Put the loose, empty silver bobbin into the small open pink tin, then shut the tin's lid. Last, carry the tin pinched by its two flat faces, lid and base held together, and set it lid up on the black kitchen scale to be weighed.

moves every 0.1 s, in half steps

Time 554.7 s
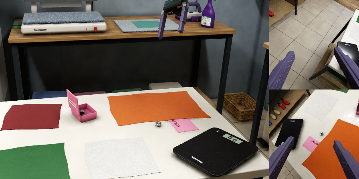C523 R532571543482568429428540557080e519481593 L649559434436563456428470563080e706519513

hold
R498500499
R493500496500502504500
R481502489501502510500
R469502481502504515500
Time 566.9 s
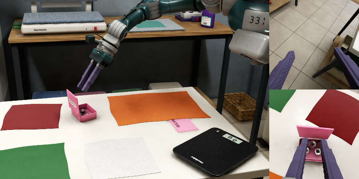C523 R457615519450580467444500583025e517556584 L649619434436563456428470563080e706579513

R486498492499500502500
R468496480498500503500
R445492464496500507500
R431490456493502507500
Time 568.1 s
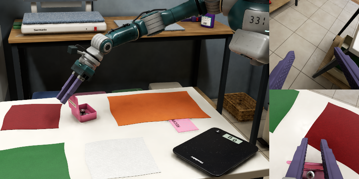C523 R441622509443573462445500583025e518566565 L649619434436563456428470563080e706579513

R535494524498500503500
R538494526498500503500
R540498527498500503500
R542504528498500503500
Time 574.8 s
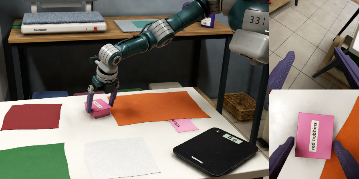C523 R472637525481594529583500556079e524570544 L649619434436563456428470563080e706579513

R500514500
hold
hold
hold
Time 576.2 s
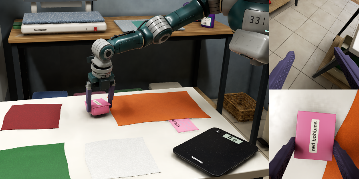C523 R471636525493599513590500544069e522567546 L649619434436563457428470563080e706579513

R496482500457532483500
R496482502457532486500
R495482504456532487500
R495484501455530489500
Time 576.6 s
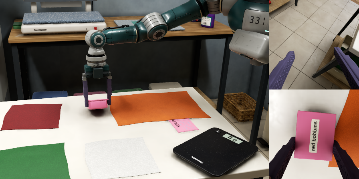C523 R470633526504599484597500524069e519567556 L649619434436563457428470563080e706579513

R493486503453530492500
R495488504454530495500
R495490504453532497500
R495490504453532500500
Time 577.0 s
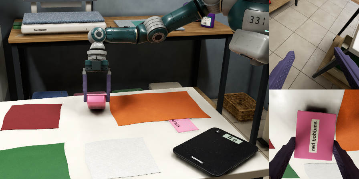C523 R469630526502589455600500504069e521573568 L649619434436563457428470563080e706579513

R495492504452532501500
R497494505455530505500
R497498505454530507500
R498500508455532508500
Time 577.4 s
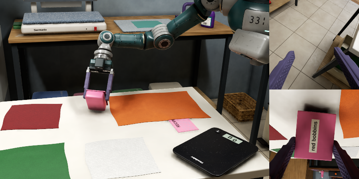C523 R468628527490574433599501486069e530583578 L649619434436563457428470563080e706579513

R498502508456532511500
R498502508459530513500
R500504504464526513500
R500506504472522511500
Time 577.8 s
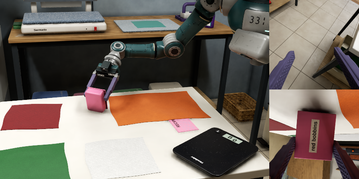C523 R467627529470550419594500466069e542592579 L649619434436563456428470563080e706579513

R500506500480516509500
R500506500490510505510
R501506498496504502500
hold
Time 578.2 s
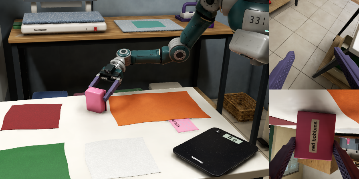C523 R467627530460537417590500456069e546595578 L649619434436563456428470563080e706579513

hold
R500502496500500500500
hold
R501498498501500498500
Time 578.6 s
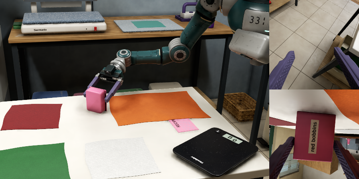C523 R467628530459537417590500456079e546595578 L649619434436563456428470563080e706579513

R501486498510500495500
R501470498520498491500e498496511
R499446497535498484500e480486521
R500434500549494481500e455468524
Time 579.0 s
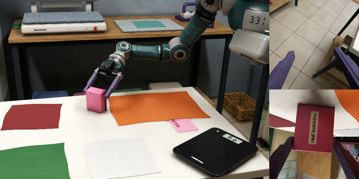C523 R467624529461546420590500457079e545594580 L649619434436563456428470563080e706579513

R503448499555480491500e439452524
R505474499556462504500
R509496496554448512500
R508502498553442516500
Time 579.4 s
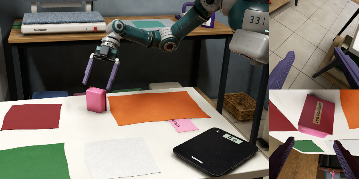C523 R468616529476576439597513479079e533585583 L649619434436563457428470563080e706579513

R507504500553440516500
R507506500553440516472
R504504500553440516500
R504504500553440516500
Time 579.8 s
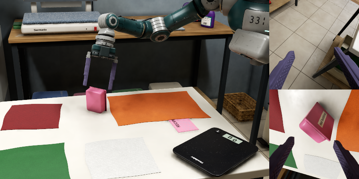C523 R470617529487592462594523524079e524574579 L649619434436563456428470563080e706579513

R502502504553440516500
R502502504553440516500
R501502503551442517500
R499502502552442518500
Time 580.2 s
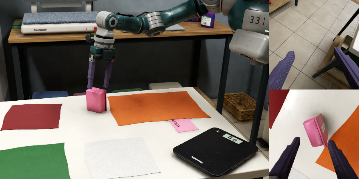C523 R470617529486599491574516566052e519568571 L649619434436563456428470563080e706579513

R498502499549446516500
R498502499544452513500
R498500499531464510500
R498500499519476507500
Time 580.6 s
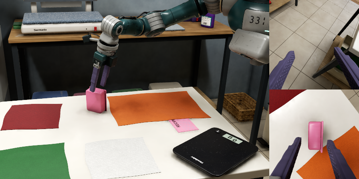C523 R469618529476596514548499588051e518567564 L649619434436563456428470563080e706579513

R500500500510488503500
R500500500
hold
hold
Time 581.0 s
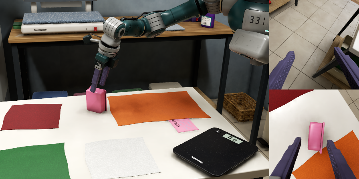C523 R469618529473595517543496590051e518567564 L649619434436563456428470563080e706579513

hold
R498510503500500500496
R494522506
R491534511
R489538510
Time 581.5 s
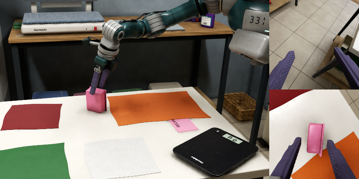C523 R468621530474595517543496590050e519568564 L649619434436563456428470563080e706579513

R490534508
R491528506500500500474
hold
hold
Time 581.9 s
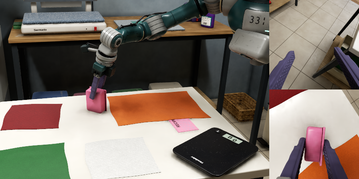C523 R467627532474595517543496590032e519569563 L649619434436563456428470563080e706579513

R500500500
R500498500
R500484500
R503468499
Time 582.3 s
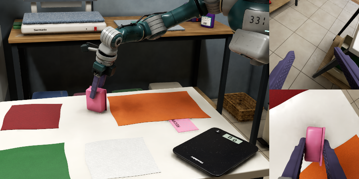C523 R467626532474595517543496590032e519569564 L649619434436563456428470563080e706579513

R509452494498506496500
R522450487498512492500
R537460478498524485500
R554476470497534477500
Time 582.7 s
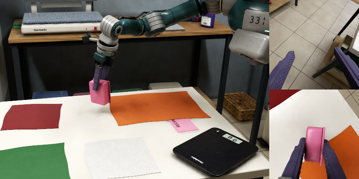C523 R470617530479596517550495587032e518567562 L649619434436563456428470563080e706579513

R569492460496542472500
R578500454495546469500
R582504449496550467500
R582504449496550467500
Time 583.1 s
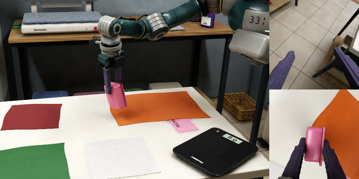C523 R484617521504598517571485569032e520566551 L649619434436563456428470563080e706579513

R582502449495550466500e509496466
R581502448495550466500e508496479
R582500447495552466500e504500486
R580500446495552466500e507508493
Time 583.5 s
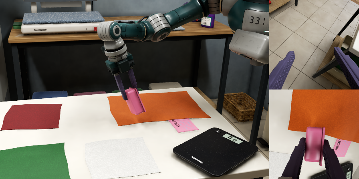C523 R502617510532594507586468539032e521566546 L649619434436563456428470563080e706579513

R580500446495550466500e509516501
R578500445494550468500e507522511
R577500446495550469500e506526520
R576500445495552466500e506530529
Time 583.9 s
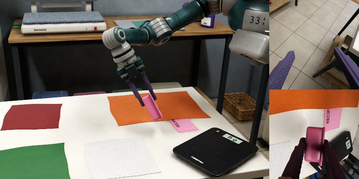C523 R517617500550586490586451512032e522569547 L649619434436563457428470563080e706579513

R577500444495552466500e507532535
R577500444495550466500e512538538
R577498444494550468500
R574498444493550465500
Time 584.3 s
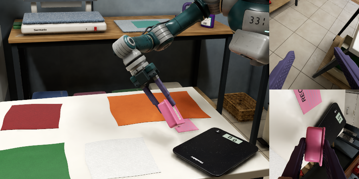C523 R532617489561573469573433486032e525576553 L649619434436563456428470563080e706580513

R572498443493552465500
R570498442493552465500
R569498444494550468500
R570498442494550468500
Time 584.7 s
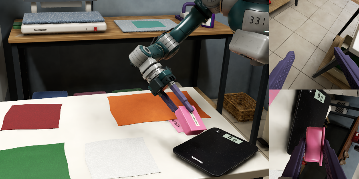C523 R543617479561560448552420470032e532586560 L649619434436563457428470563080e706579513

R569498444495550466500
R567498445495550466500
R559502449494548471500
R553508455495542474500
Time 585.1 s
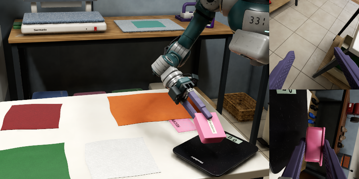C523 R557617468550544425519410460032e543595564 L649619434436563456428470563080e706579513

R539524467495532481500
R527538479497520486500
R513542489500510493500
R505534496
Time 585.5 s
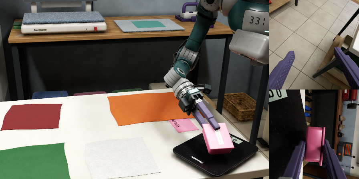C523 R562623464544539419506409460032e553600565 L649619434436563456428470563080e706579513

R500520500
hold
hold
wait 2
R500500500
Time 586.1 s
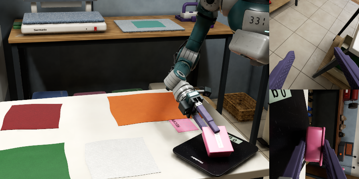C523 R562625464544539419506409459032e553600565 L649619434436563456428470563080e706580513

R498504499
R499506497
R501506498
R500508500
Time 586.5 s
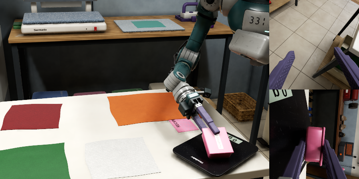C523 R562626464544539419506409459032e554600565 L649619434436563456428470563080e706580513

R499510502
R500510500
R500510500
R500498500
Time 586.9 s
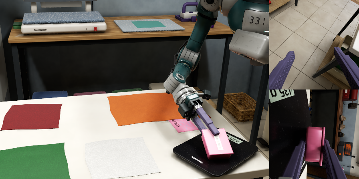C523 R562627464544538418506408461032e554600565 L649619434436563456428470563080e706579513

hold
hold
R500500500
hold
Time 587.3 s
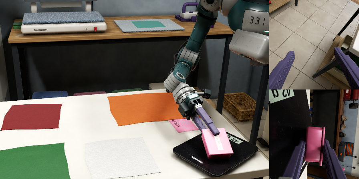C523 R562627464544539419506409459032e554600565 L649619434436563456428470563080e706580513

hold
R500500500500500500529
hold
hold
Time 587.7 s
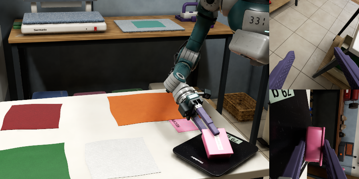C523 R562627464544539419506409459037e554600565 L649619434436563456428470563080e706579513

hold
hold
hold
hold
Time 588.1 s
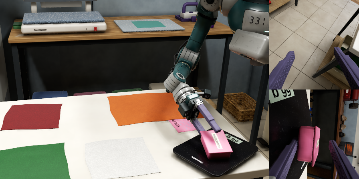C523 R562627464544539419506409459061e554600565 L649619434436563456428470563080e706579513

hold
R500500504
R497500512
R496500521
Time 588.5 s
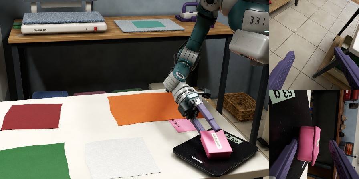C523 R562627465544539419506409459061e554600566 L649619434436563456428470563080e706579513

R496500530498502499500
R496500533
R494500536
R495496535499500502500
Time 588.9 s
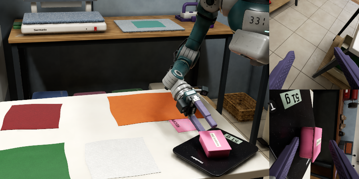C523 R561627472543538418505409460061e554600572 L649619434436563457428470563080e706579513

R495490535
R495474539
R493450550
R491432558
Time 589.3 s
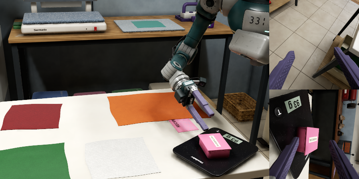C523 R560622478543538418506408460061e553598580 L649619434436563457428470563080e706579513

R491428560
R494434552
R496452537
R498470522
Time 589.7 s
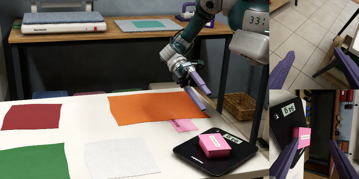C523 R559610489543539418506409460061e550593590 L649619434436563457428470563080e706579513

R499488509
hold
R500500500
hold
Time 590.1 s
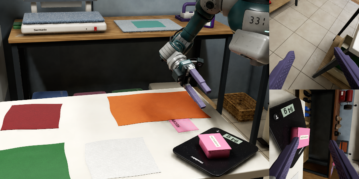C523 R558608490543538418506408460061e550592591 L649619434436563456428470563080e706579513

hold
hold
hold
hold
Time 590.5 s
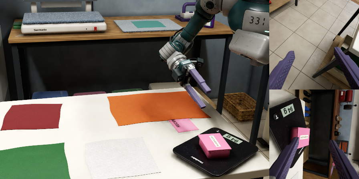C523 R558608490543538418506408460061e550592591 L649619434436563456428470563080e706579513

done
